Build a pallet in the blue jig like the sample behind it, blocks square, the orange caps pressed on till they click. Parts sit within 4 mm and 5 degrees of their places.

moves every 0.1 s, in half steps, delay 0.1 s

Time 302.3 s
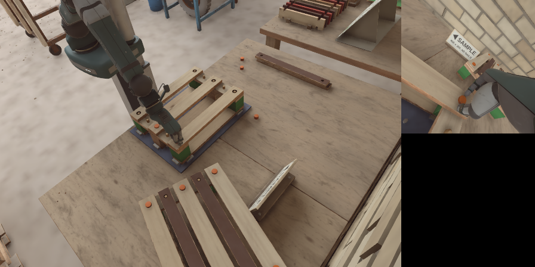C550 R454689401500600500564500423014t516526624i515568625m507544566e389580474

R500490500
R500482500t499499500m499500504
R500484502t500506499i501495499m499500502
R498492502t501512498i502489498m500500499
R500498500t500503499i500497499m500500501
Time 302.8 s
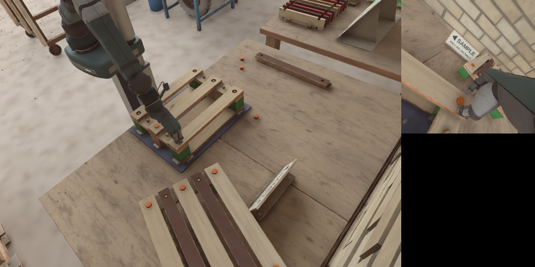C550 R454686402500600500564500423017t515524624i515569625m506543573e388578474

Rt500506499i500494499m500500499
R502500498t500495501i499504501m500500502
R509498486
R516498473t500495501
R517504471
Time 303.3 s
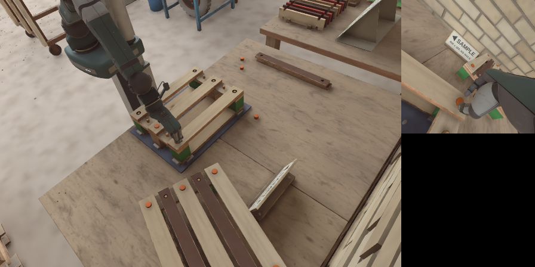C550 R455686401500600500564500423010t515529624i516565625m506543574e389579474

R513512478
R506518491
R500524500
R497534503
R497540503
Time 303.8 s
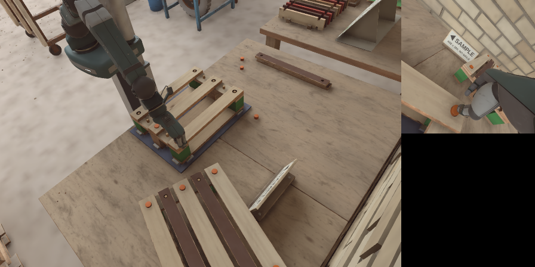C550 R457687396500600499564499423013t515526624i515567625m506543574e391584471

R497540503
hold
Rt501498502
Rt501497502
R496540499t501496503
hold
R496538499
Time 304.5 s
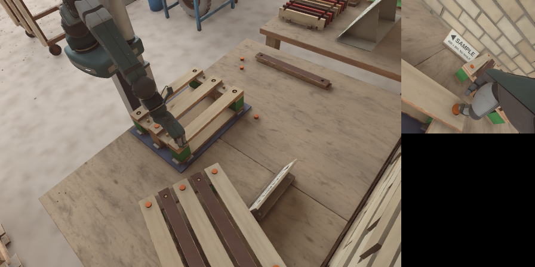C550 R457688397500600500564500423011t514529623i515567625m506543574e391584471

R501524496t501495502
R502508492
R500488490498502498500t502494501
R492470490t502492500i500505500
R485462486498504498500t500496499
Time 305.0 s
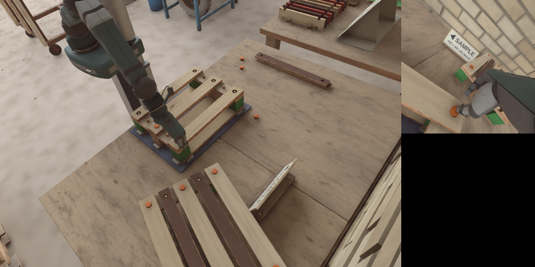C550 R458687396499600501563501423016t516524626i515567625m506543574e391584471

R479472485498504500500t499499499
R487488487t499502499
R493496494
hold
hold
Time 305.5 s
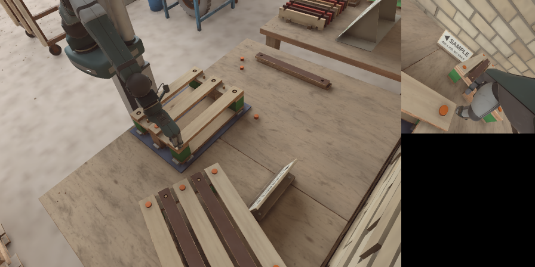C550 R455681393500600500562500421021t516522624i516571625m506543574e388581472

B500500501
B500500507
B500500518
B500500532
R503500503 B500500545
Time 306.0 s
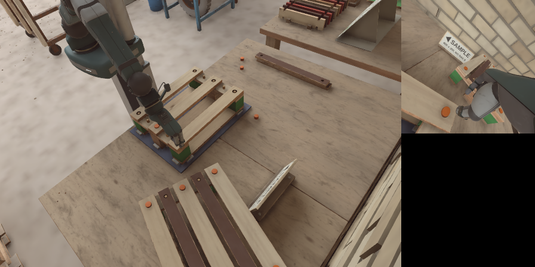C550 R458681395500600500563500423020t515522624i516571625m506543574e389581472

B500500555
B500500565
R500500500500500500500 B500500572
B500500577
R502500502 B500500580
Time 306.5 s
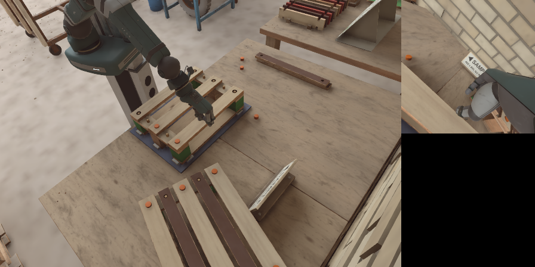C550 R485681419500600500578500437020t515522624i516571625m506543574e402581481

B500500580
B500500578
B500500574
B500500567
B500500558
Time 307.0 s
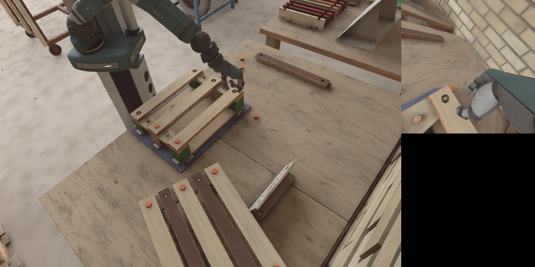C550 R513681460500600500592500461020t515522624i516571625m506543574e417581497

R498500498 B500500547
B500500536
B500500523
R498498500 B501500510
R498498498 B510500502
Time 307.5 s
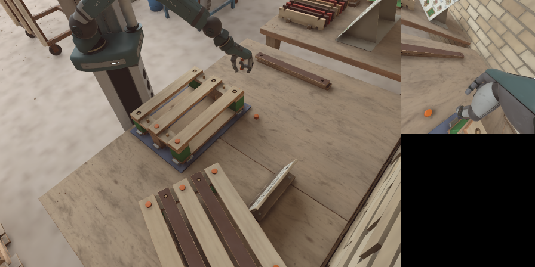C550 R524681486500600500597500476020t515522624i516571625m506543574e422581507

B525500499
B540500499
B546500498
B541500499
B526500499
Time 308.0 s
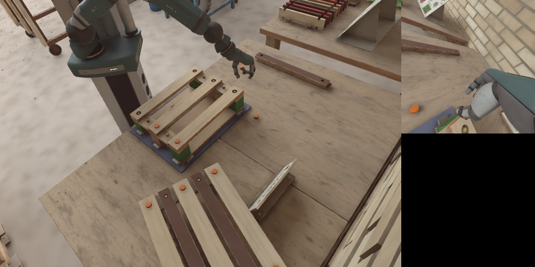C550 R524681472500600500597500476020t515522624i516571625m506543574e423581493

hold
hold
hold
R498500498
hold
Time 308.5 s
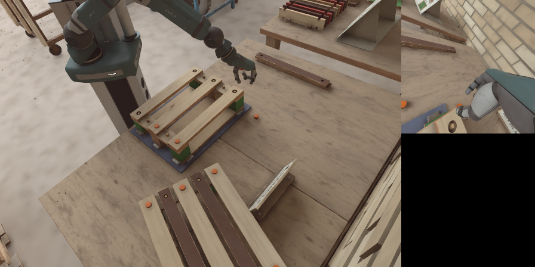C550 R524681466500600500597500476020t515522624i516571625m506543574e423581487

hold
hold
R507508485500502500500
R517518469500504500500
R529532451500506500500
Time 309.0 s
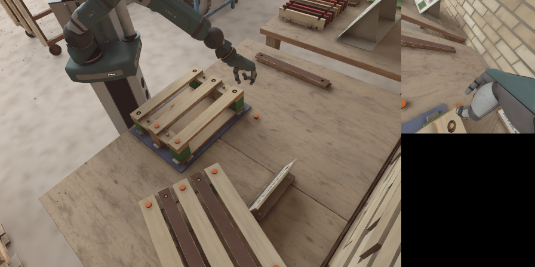C550 R525682465500600500597500476020t515522624i516571625m506543574e423582486

R538542441500508500500
R539554437500508500500
R533566442500506500500
R520576464
R510580482498502498500
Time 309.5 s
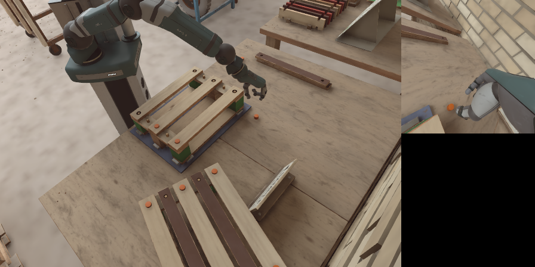C550 R534694451499600500595501470020t515522624i516571625m506543574e431599479

R503566495
R500546498
R498522500
hold
hold
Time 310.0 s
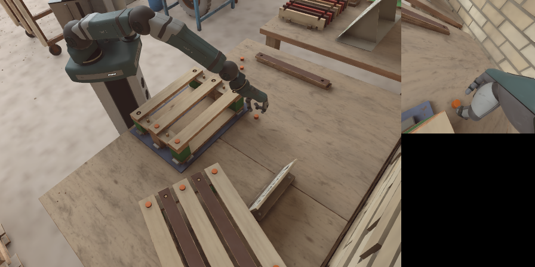C550 R535708449500600500595500469020t515522624i516571625m506543574e434610477

hold
R502518500
R502536500
R500542500
R498532500
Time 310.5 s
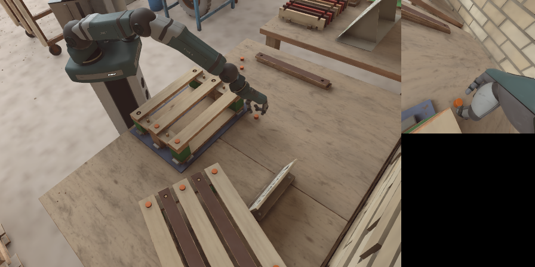C550 R535712449500600500595500469020t515522624i516571625m506543574e435613477

R498518500
hold
hold
Rt500505500i500496500
hold
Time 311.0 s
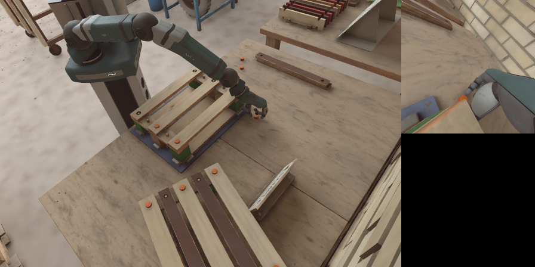C550 R535716449500600500595500469020t515522624i516571625m506543574e435617477

hold
Rt500504500i500496500
Rt499504500i499496500
hold
Rt500504500i500496500
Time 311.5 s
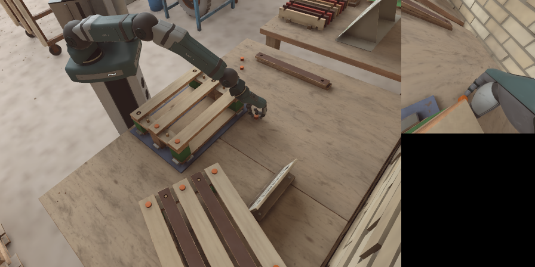C550 R535716449500600500595500469010t515529624i515565625m506543574e435616477

Rt500504500i500495500
Rt500504500
Rt500503499
Rt501509497i502492497m500500498
Rt501514495i502486495m500500497
